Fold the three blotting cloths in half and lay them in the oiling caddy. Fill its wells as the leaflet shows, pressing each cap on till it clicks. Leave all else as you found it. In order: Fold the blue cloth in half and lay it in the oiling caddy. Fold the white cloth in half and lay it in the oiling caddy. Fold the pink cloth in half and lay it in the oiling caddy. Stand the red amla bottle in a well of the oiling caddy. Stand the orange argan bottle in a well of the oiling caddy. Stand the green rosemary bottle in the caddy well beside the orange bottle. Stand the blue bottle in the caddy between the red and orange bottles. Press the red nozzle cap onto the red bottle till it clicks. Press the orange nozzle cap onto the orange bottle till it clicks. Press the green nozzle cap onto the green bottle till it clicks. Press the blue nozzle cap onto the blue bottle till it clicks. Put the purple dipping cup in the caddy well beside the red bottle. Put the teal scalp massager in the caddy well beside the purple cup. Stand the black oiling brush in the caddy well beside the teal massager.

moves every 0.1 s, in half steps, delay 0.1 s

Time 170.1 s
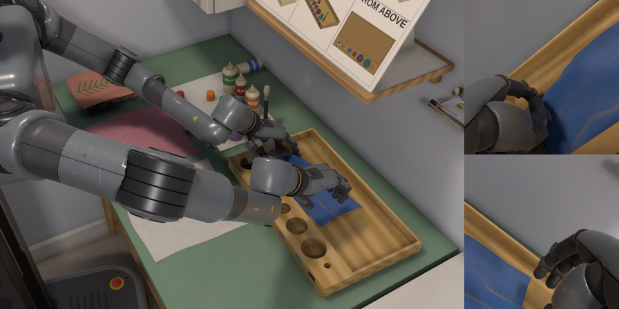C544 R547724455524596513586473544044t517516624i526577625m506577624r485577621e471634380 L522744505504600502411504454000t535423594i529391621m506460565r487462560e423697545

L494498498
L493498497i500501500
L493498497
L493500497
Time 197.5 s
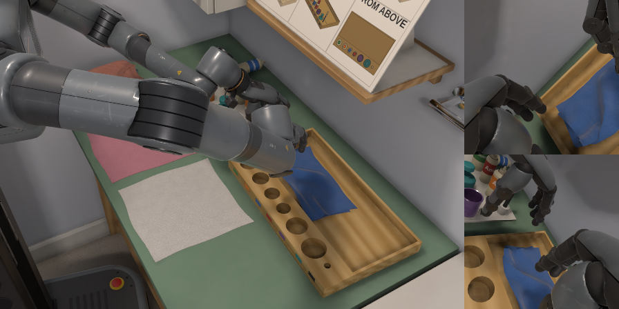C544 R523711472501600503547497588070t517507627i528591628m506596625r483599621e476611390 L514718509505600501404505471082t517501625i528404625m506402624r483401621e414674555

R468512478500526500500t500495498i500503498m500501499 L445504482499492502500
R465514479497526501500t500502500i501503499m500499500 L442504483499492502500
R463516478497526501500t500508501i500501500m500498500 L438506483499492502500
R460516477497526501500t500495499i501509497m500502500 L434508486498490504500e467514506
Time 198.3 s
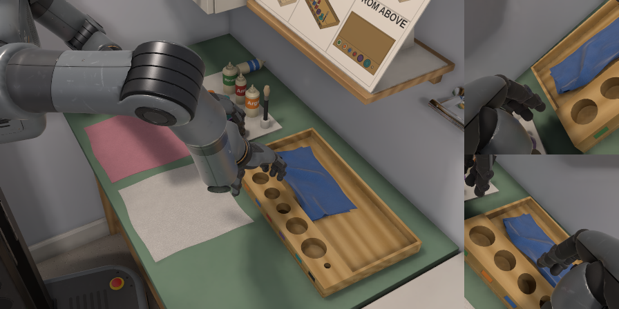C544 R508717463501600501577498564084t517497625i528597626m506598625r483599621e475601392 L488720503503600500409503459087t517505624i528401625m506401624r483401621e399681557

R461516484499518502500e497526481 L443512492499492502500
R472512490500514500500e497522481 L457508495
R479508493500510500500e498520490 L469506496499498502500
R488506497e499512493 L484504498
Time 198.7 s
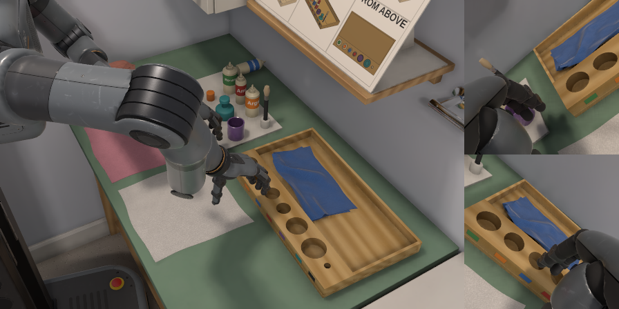C544 R498722458500600500587500549087t517495624i528597626m506599624r483599621e474607387 L473723501501600500412501453087t517505624i528401625m506401624r483401621e391683557

L496502500
R500500500
hold
hold
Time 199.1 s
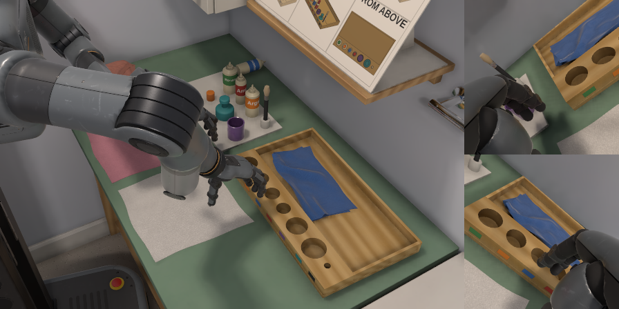C544 R497722458500600500588500548087t517495624i528597626m506599624r483599621e474608386 L471723501500600500412500453087t517505624i528401625m506401624r483401621e389683558

R499500502e493520480
Re484540459
Re479550452
R500500500e477552451
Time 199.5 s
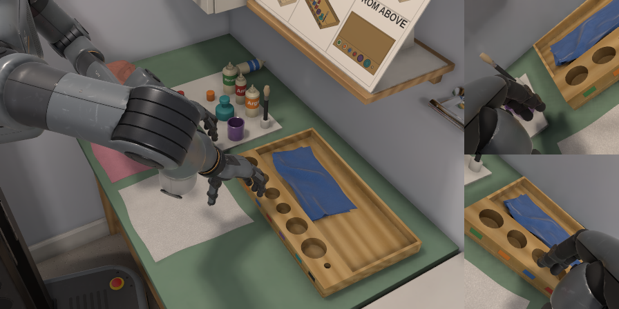C544 R497722458500600500588500548087t517495624i528597626m506599624r483599621e472612382 L471723501500600500412500453087t517505624i528401625m506401624r483401621e390683557

Re474554459
Re471556460
R499498502e470554464
Re471552471
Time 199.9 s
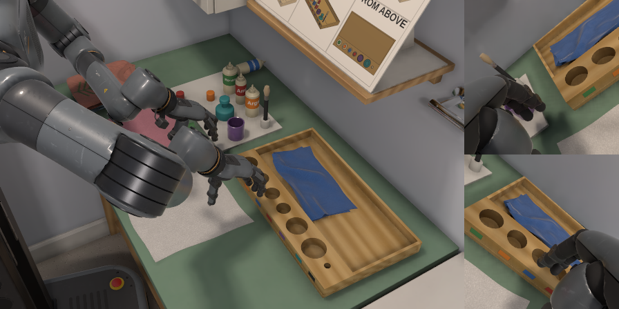C544 R497722458500600500588501548087t517495624i528597626m506599624r483599621e466624372 L471723501500600500412500453087t517505624i528401625m506401624r483401621e390683557

R499500502e469554474
Re467554476
Re465554479
Re463556480
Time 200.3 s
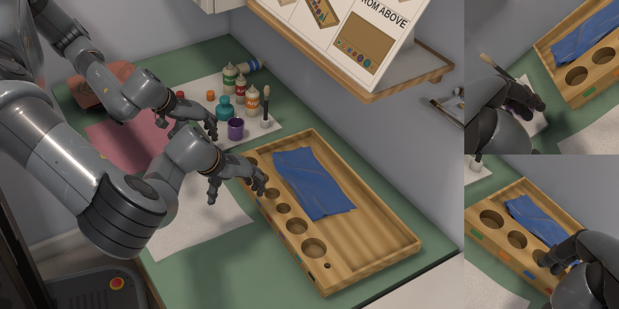C544 R497722458499600500588501548087t517495624i528597626m506599624r483599621e460636366 L471723501500600500412500453087t517505624i528401625m506401624r483401621e390683558

R499500502e460560486
Re457562489
R502498501501500498500e455564494
Re451566499
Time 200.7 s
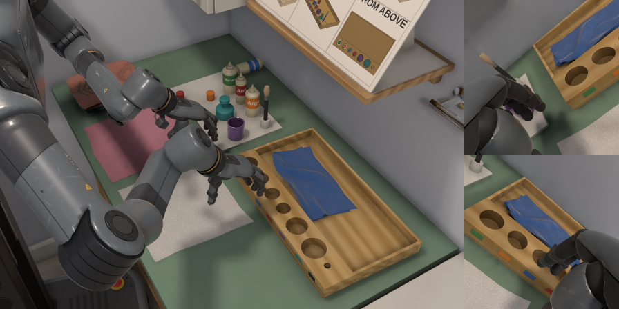C544 R497722458499600499588501548087t517495624i528597626m506599624r483599621e451648363 L471723501500600500412500453087t517505624i528401625m506401624r483401621e390683557

R499500502e446568504
Re443570511
Re440572519
R502500501e437572528
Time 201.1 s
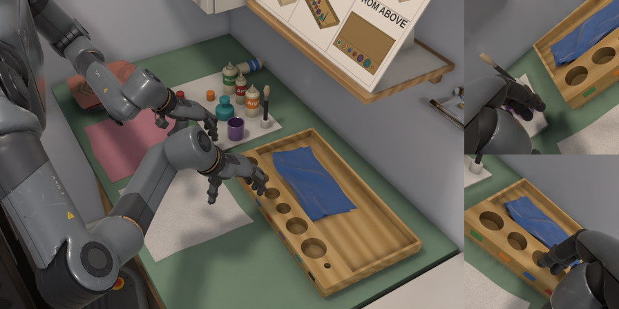C544 R497722458500600500588500548087t517495624i528597626m506599624r483599621e439663364 L471723501500600500412500453087t517505624i528401625m506401624r483401621e390683557

R501498503e433572537
R499498502e436564541
R500500500e461538527
hold
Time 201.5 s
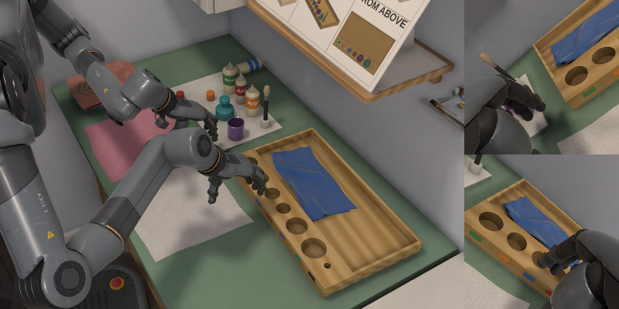C544 R497722458499600500588501548087t517495624i528597626m506599624r483599621e425679371 L471723501500600500412500453087t517505624i528401625m506401624r483401621e390683557

hold
R493502497 L494502493
R482504491 L485504489
R472506484 L475506483
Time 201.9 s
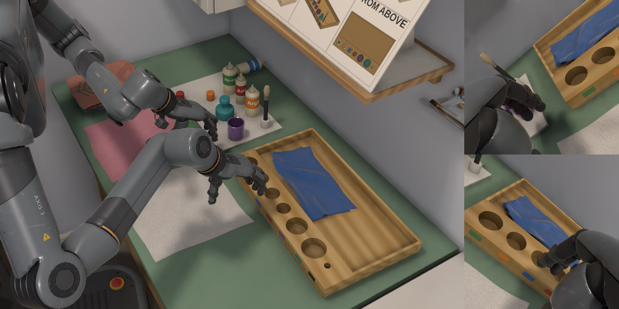C544 R496723458500600499588501548087t517495624i528597626m506599624r483599621e423680372 L471724500500600500412500453087t517505624i528401625m506401624r483401621e389684557

R467508480 L470508479
R462516478 L467514476
R458522476 L463520474
R460526477 L465526475
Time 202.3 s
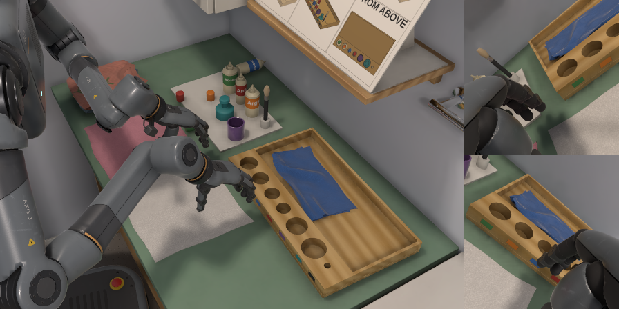C544 R490724454500600500588500548087t517495624i528597626m506599624r483599621e416679368 L466725497500600500412500453087t517505624i528401625m506401624r483401621e386685555

R465528479 L469528476
R471530481 L473530482e492504492
R476532486 L479532487e495502496
R482536491 L485536489
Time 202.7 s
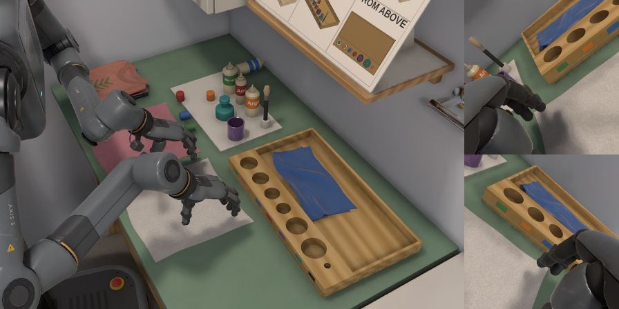C544 R481731449500600500588500548087t517495624i528597626m506599624r483599621e408677364 L457732491500600500412500453087t517505624i528401625m506401624r483401621e383687553

R488538493 L486538492
R492536494 L491536496
R493532497 L494534498
R496526498 L496528498
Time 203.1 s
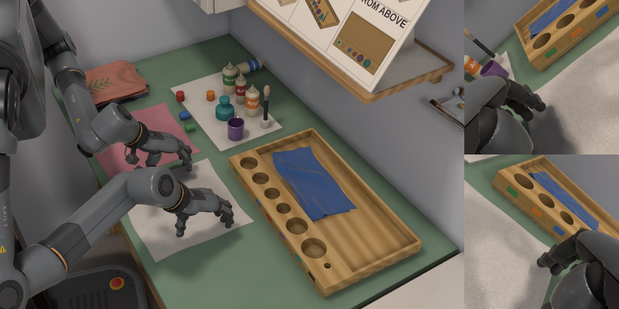C544 R478739447500600499588501548087t517495624i528597626m506599624r483599621e403677364 L455740489500600500412500453087t517505624i528401625m506401624r483401621e381688552

R498518499 L499518497
R500510500 L500508500
L500502500
hold
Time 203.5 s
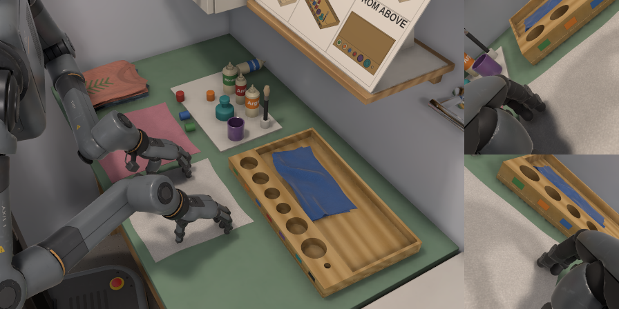C544 R478743447500600499588501548087t517495624i528597626m506599624r483599621e402678365 L454744489500600500412500453087t517505624i528401625m506401624r483401621e380688551

hold
L500502500
R500502500
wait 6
R498504499503502497500 L500504500503500499500m500499501
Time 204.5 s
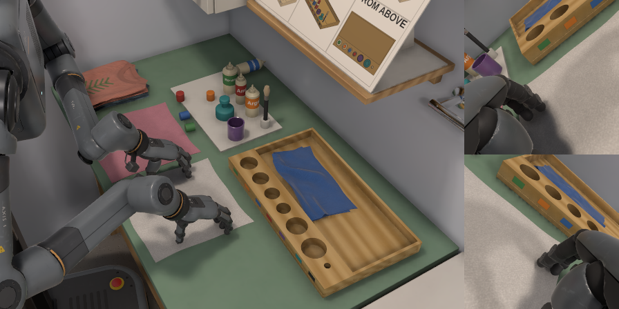C544 R478744447500600499588501548087t517495624i528597626m506599624r483599621e402678366 L454744489500600500412500453087t517505624i528401625m506401624r483401621e380688551

R498504499504500495500
L498504499
Lm500499500
R502502501
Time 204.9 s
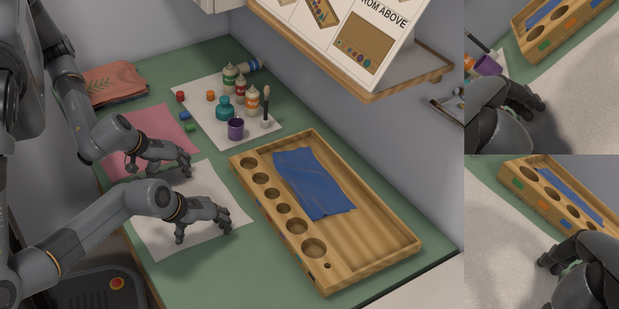C544 R477744447502600501588498548087t517495624i528597626m506599624r483599621e401678366 L454744488501600501412501453087t517505624i528401625m506401625r483401621e381688551

Lt500501500
hold
Rt500503501i500504499m500499500r500496500
Rt500508501i500501499m500497500 Lt500498500i500502500m500501500r500503500
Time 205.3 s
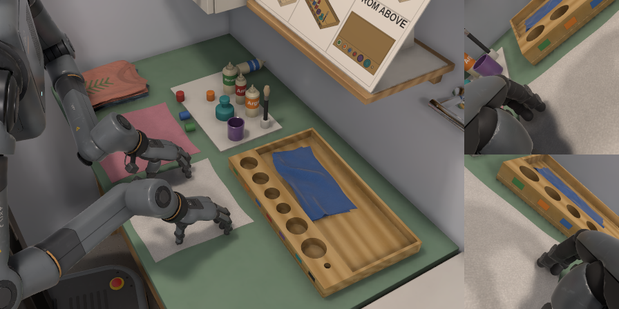C544 R478744447502600501588498548087t517494624i528597626m506599624r483599621e401678366 L454744488501600501412501452087t517505624i528401625m506401625r483401621e381688551

Rt500511501i500499500m500496500 Lt500492500i499508500m500507500r501509500
Rt500510501 Lt500489500i499512500m500511500r501512500
Rt500508501i500498501m500498501r500498500 Lt500488500i499511500m500512500r501512500
Rt500497499i500502499m500498500 Lt500488500i499511500m500512500r501512500
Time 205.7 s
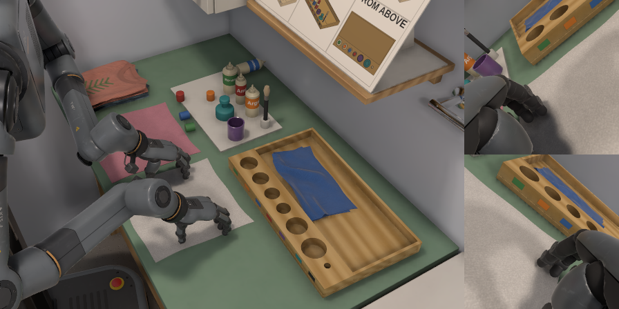C544 R478744447502600501588498548078t517502625i528597626m506595624r483595621e401678366 L454744488501600501412501453075t516500624i527411625m506406625r484411621e381688551

Rt500501499i500496499m500492500r501493500 Lt500488500i499511500m500512500r501510500
Rt500505499i499493499m500489500r501488500 Lt501500500i500504500m500512500r500505500
Rt500508499m500488500r501488500 Li500505500m500506500r500504500
Rt500510500i500494499m500488500r501489500 Lm500505500
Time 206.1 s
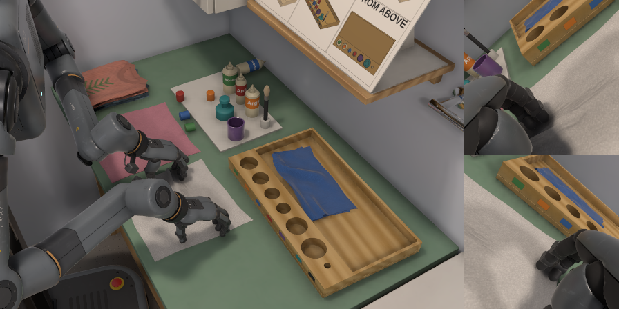C544 R478744447502600501588498548069t517503624i528591626m506587625r484586621e401678366 L454744488501600501412501453060t516495623i527420625m506417625r485421621e381688551

Rt500511500i499491499m500495500r500495500 Lt501498500i500501499m500501499r500503500
Rt500509500i499490500m500496500r500496500 Lt501493500i500502499m500502499r500503500
Rt500503500i499490500m500498500 Lt501488500i500504499m500503499
Rt500503500i500495500 Li500505500m500503500r500502500
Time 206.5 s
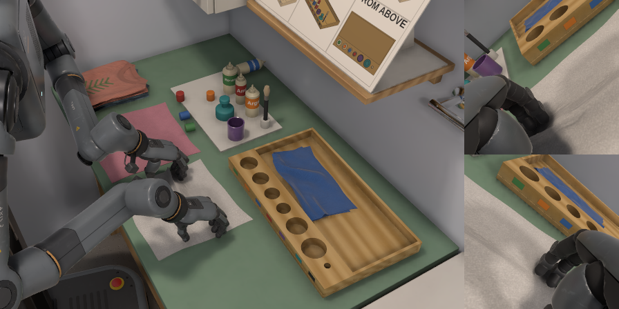C544 R478744447502600501588498548051t517512624i527582625m506579625r485578621e401678366 L454744488501600501412501453057t516495623i526422624m506419624r485424621e381688551

Rt500504500i500497500 Lt501489500i500505500m500504500r500502500
Rt500502500m500499500r500496500 Lt501489500i500504500r500503500
Rt500506499i500496499m500498499r501494500 Lt501489500i500504500m500504500r500503500
Rt501510499i500494499m500496499r501494500 Lt501489500i500504500r500503500
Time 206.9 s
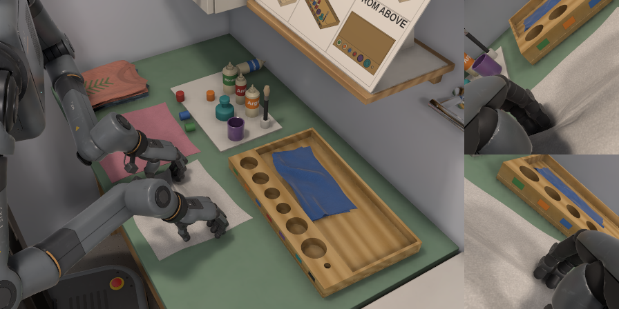C544 R478744447502600501588498548048t517513624i526577625m506577625r485577621e401678366 L454744488500600500412500453050t516491623i526427624m506422624r485427621e380688551

Rt501510499i500494499m500496499r500496500 L502500501500500500500t501489500m500503500r500503500
Rt501508499i500495500m500496500r500496500 Lt501488499i500503500m500503500r500503500
Rt500506499i500496500m500496500r500496500 Lt501491499i500504500m500504500r500504500
Rt500505499i500496500m500496500r500496500 Lt500493499i500505500m500505500r500505500
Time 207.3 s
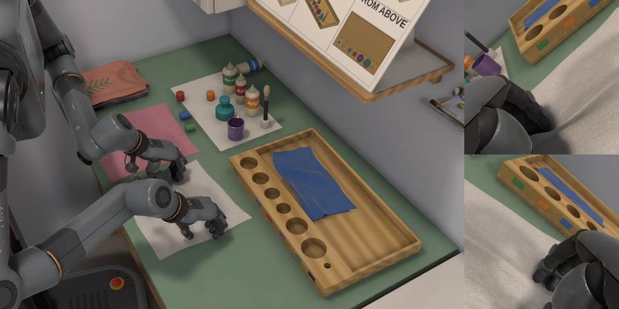C544 R478744447502600501588498548032t518523623i526571624m506572624r485570621e401678366 L454744488500600500412500453036t517481623i526431624m506427624r485431621e380688551

Rt500505500i500496500m500496500r500496500 Lt500494499i500505499m500505499r500505500
Rt499495502i500504501m500503501r500503500 Lt500497500m500504500r500505500
Rt499490502i501510501m500508501r499511500 Lt500499500i500502500m500503500r500504500
Rt499490501r499511500 Lt500501501
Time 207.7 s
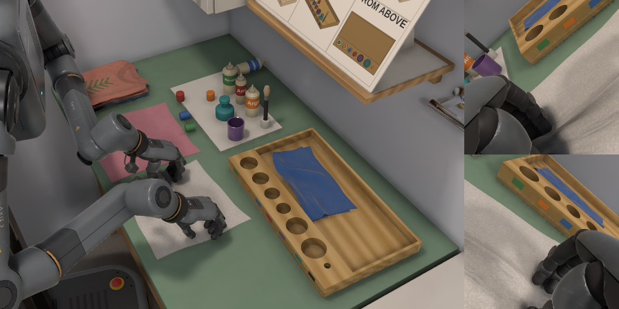C544 R478744447502600501588498548029t517525623i526570625m506570624r486568621e401678366 L454744488500600500412500453025t517475623i525436623m506432624r486437621e380688551

Rt500491500i500505500 Lm500502500r500502500
Rt500493500 Li500501500r500502500
Rt500494500 Li500501500m500502500r500503500
Rt500495500
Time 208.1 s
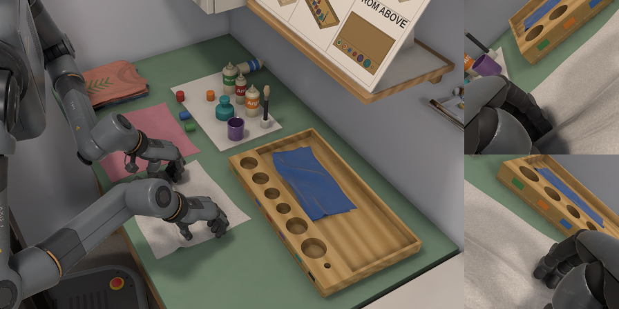C544 R478744447502600501588498548043t517517624i526577625m506577625r485577621e401678366 L454744488500600500412500453024t517476623i525437624m506434624r486439621e380688551

Li500501500r500502500
hold
R500500500t500493500i500503500m500504500r500504500 Lr500501500
R500496500t500487500i501509500m500510500r499509500 Lm500501500
R499494502t500480499i501514500m500515500r499514500
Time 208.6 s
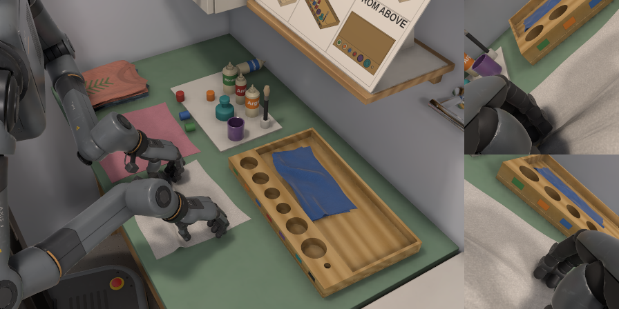C544 R478744447502600501588498548050t517512624i526579625m506579625r485579621e401678366 L454744488500600500412500453023t517476623i525438624m506435624r486442621e380688551

Rt500483500i502517500m500517500r499516500 Lr500501500
Rt500490500i501513500m500513500r499513500 Li500501500
Rt500497500
hold
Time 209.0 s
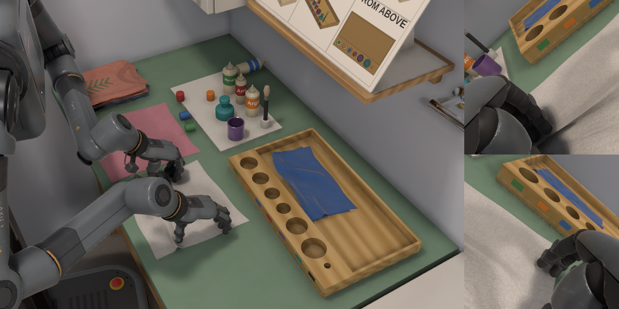C544 R478744447502600501588498548087t517494624i528597625m506597625r483597621e401678366 L454744488500600500412500453022t517476623i525438624m506436624r487443621e380688551

hold
hold
hold
Rt500501500
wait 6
R500502500
R500506500
hold
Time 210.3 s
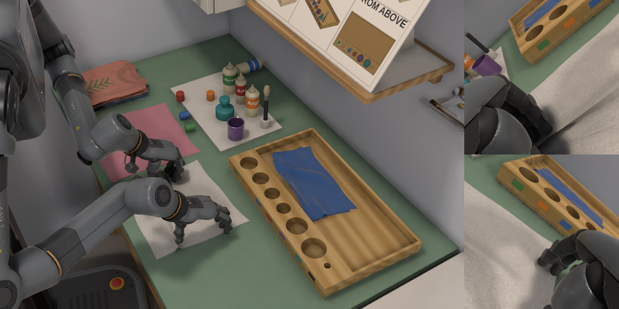C544 R478744447502600501588498548087t517495623i528598625m506599625r483598621e401678366 L454744488500600500412500453022t517476623i525439624m506436624r487443621e380688551

R500504500t500499500
hold
R500500500
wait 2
R500502500
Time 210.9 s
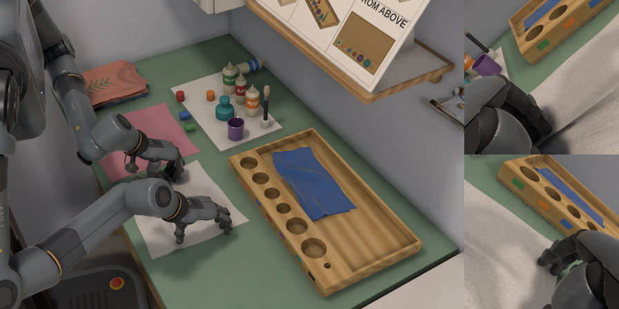C544 R478745447502600501588498548087t517495624i528598625m506598625r483598621e401679366 L454744488500600500412500453022t517476623i525439624m506436624r487443621e380688551

R500504500
hold
hold
R500504500m500501499
R500506500
hold
Rm500502500
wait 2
Rt500506500i500496499m500493500r500496500
Rt500512500i499490499m500487500r501490500
Rt500513500i499490499r501489500
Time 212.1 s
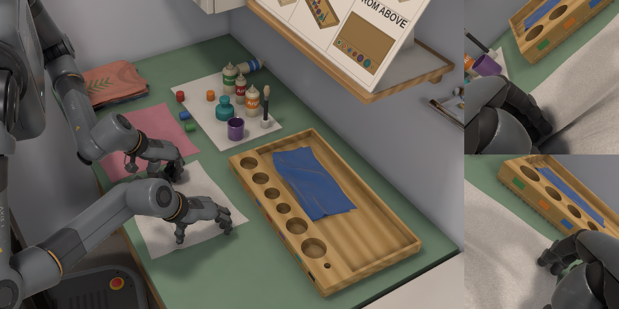C544 R478745447502600501588498548088t517494623i528598625m506599624r483598621e401679366 L454744488500600500412500453022t517476623i525439624m506436624r487443621e380688551

Rt500511501i499488500m500487501r501489500
Rt500505501i500498501m500499501
Rt501510501i500496501m500498500r501494500
Rt501514500i500496500m500498499
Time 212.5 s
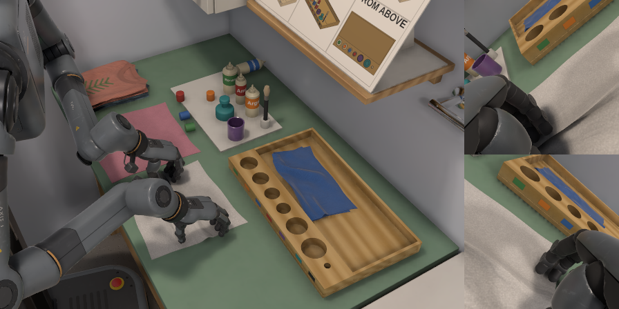C544 R478745447502600501588498548069t516500623i527585625m506587625r484585621e401679366 L454744488500600500412500453022t517476623i525439624m506436624r487443621e380688551

hold
Rm500498500
Rt501513500i500497500m500497500r500498500
Rt501513500i500497500m500496500r500497500
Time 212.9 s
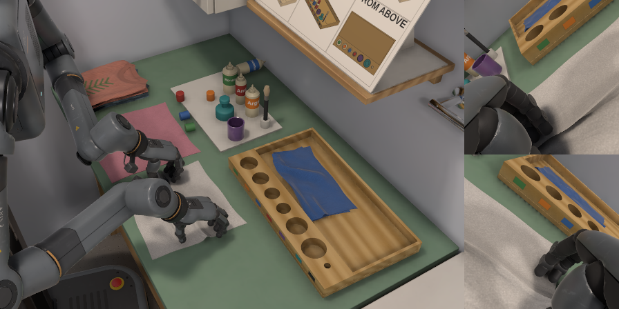C544 R477745447501600501588499548063t516504623i527581625m506586624r484581621e401679366 L454744488500600500412501453022t517476623i525439624m506436624r487443621e380688551

Rt501513500i500497500m500496500
Rt501513500i500497500m500496500r500497500 Lm500501501
Rt501513500m500496500r500497500
Rt501513500i500497500 Lr500501500
Rt501513500m500497500r500497500 Lt500499500i500501501
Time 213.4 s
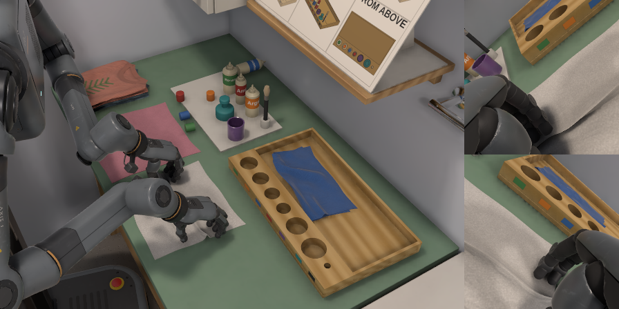C544 R477745447501600501588499548056t516507623i526577625m506582624r485578621e401679366 L454744488500600500412501453022t517476623i525439624m506437625r487443621e380688551

Rt501513500i500498500m500497500
Ri500498500 Lr500501500
Rt501513499m500497500r500498500 Lt500499500i500502500m500502500r500501500
Lt500498500
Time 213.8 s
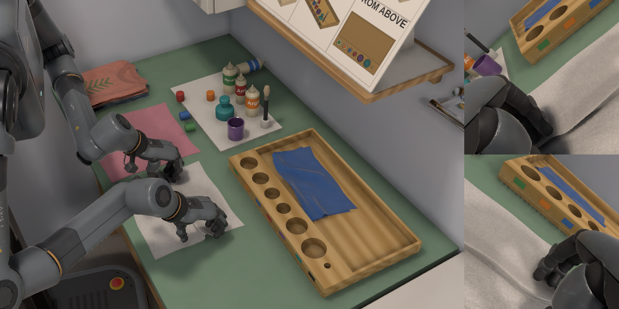C544 R477745447501600501588499548053t516508624i526575625m506579624r485575621e401679366 L454744488500600500412501453021t517475623i525439625m506437625r487444621e380688551

R504506500502502496500t501514499i500498499m500498500 Lt500495499i500504499m500503499r500501500
R503502499504502491500t502526496i499491498m500494499r500498500 L500504500t501484496i499510497m500505498r500502500
R501500498508500486500t503538491i499484496m500490498r500497500 L500506500t502472491i499516494m500509497
R502500501507500488500t504538488i499482495m500488497r500496500 Lt504466486i498520491m500510496
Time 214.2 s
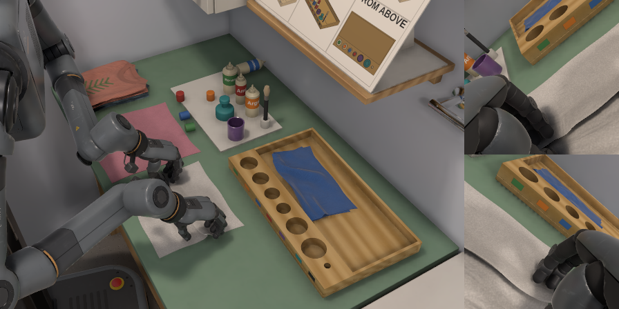C544 R478744447505600502588495547031t517524622i526569623m506575624r485573621e399679366 L454744488501600500412501453009t517468622i524443624m506441624r487445621e380688551

R500500500t503525491i499484496m500488498r501493500 Li499518492m500509496r500502500
R500502500499500502500i499489497m500490498r501492500 Li498519492m500510496r500502500
R500502500498500506500t498480509i501509504m500504503r500497499 Lt503476488m500510496r500503500
R502502501495500507500t498484508i500504503m500501503r500495499 Lt503475488i498521491m500510496r500503500
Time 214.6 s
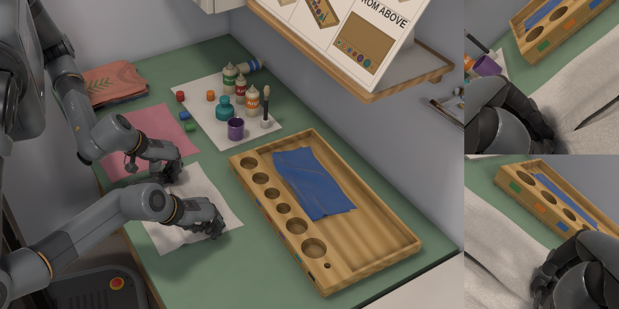C544 R478745447507600504588492547000t519549616i525557622m506561621r486565621e397679367 L454744488501600500412501453000t518459620i524445624m506444623r487448621e380688551

R501504503494500508500t498488507i500502503m500500503r501494500 Lt503474487i498521490m500511496r500503500
Rt499499502i500498501r500496500 Li498522490r500503500
R498504499t500502501i500496500m500496500r500495500 Lt504473487m500512495
R500500500500500500500t500503501i499494500m500495500r500495500 L500500500500500500500i498522490r500502500
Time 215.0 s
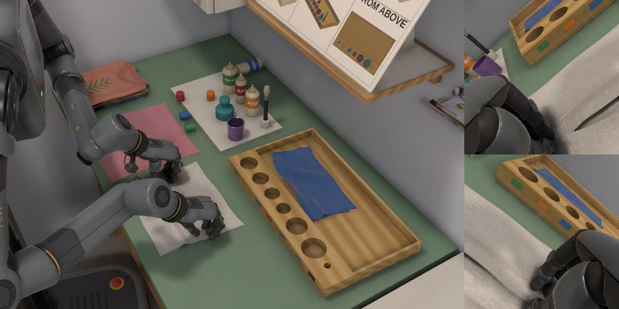C544 R478744447503600501588497547009t517536623i525560625m506562625r486560621e400679367 L454744488501600500412501453000t518460621i524446625m506445624r487451621e380688551

Rt500503500 Lt504472486i498523489
Rt500504500i499494500m500495500r500495500 Lt504471486m500512495
Rt500506500i499493500m500494500r500495500 Lt504471485i498524489
Ri499493499r500495500
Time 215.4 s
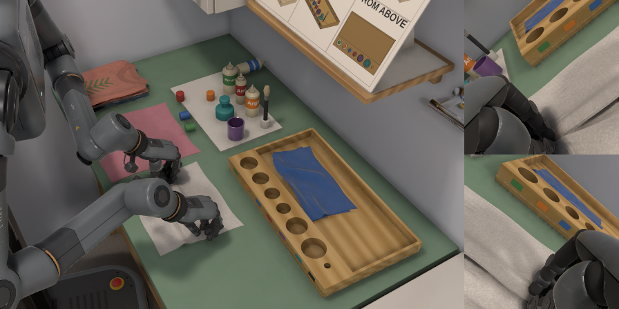C544 R478744447503600501588496547001t517539624i524554625m506559625r487554621e400679366 L454744488501600500412501453000t518459621i524446625m506447625r487452621e380689551

Rt500506500m500493499r500495500 Lt504470485i498525489m500512494
Rt501510497i499494498m500496498r500496500 Lt504470484i498525488
Rt503524490i499486494m500491496 Lm500512494
Rt506536481i498478489m500488494 Lt504469484i498525488m500513494
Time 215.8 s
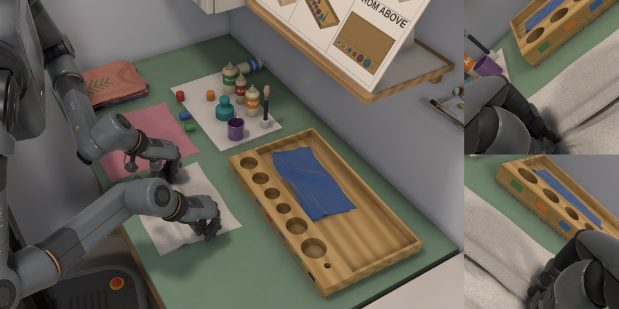C544 R478744447503600501588496547000t516542624i524551625m506554625r487549621e400679366 L454744488501600500412501453000t518459622i524448626m506448625r487452621e380688551

Rt507537479i498477488
hold
Rt508534481 Lt504468483i498525487m500513493
Rm500490495
Rt507528485i498482492m500494497r500503501 Lt503473487i498521491m500509495r500496501
R502504501498500504500t503498500i501508502m500516503r498521505 L500506500t500500501i501494501m500486502r498480505
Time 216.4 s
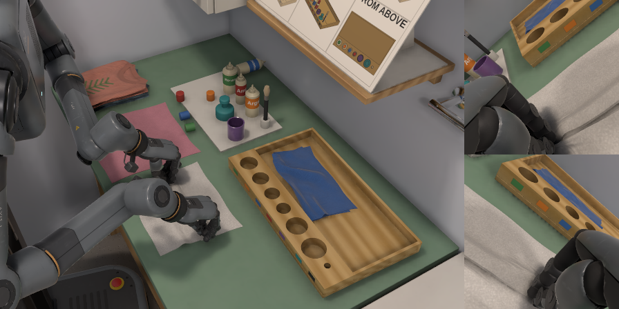C544 R478744447503600501588497547000t514547623i524551625m506552624r487548621e400679366 L454743488501600500412501453000t517459622i524448625m506448625r487452621e380688551

Rt498461503i504541502m500540503r496543504 L500508500t499535504i504460502m500462503r496458504
Rt498445500i505548500m500552501r495552499 Lt500550501i505452500m500449500r495448499
R500506500t502441496i505555494m500548497 Lt501553497i505447494m500453498
R502508501499500502500t505456491i504535491m500535494 Lt500534493i504464490m500463494
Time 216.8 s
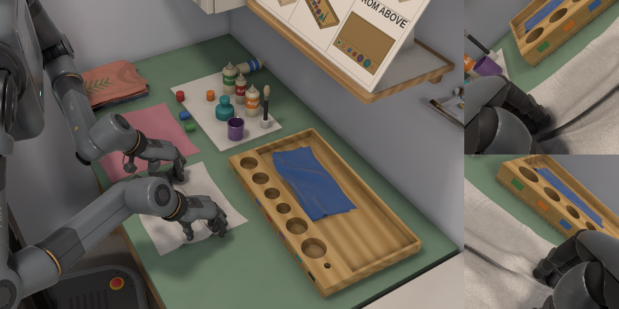C544 R478744447502600501588498547063t513510626i527589628m506590627r483594625e401679366 L454744487501600500412501453065t517493626i527410628m506414628r483407625e380688551

Rt505469490i502516495m500517495r499508497 L503506503t500521493i501488496m500472492r499492497
R500502500t504481492i500501500m500501500 Lt499505498i500501500m500481493
Rt500498499i499494502m500494502 L498500499500498500500t500498501i499505502m500499500
R498500499t499510504i499494502m500493502 Lt500494502m500511504r500499500
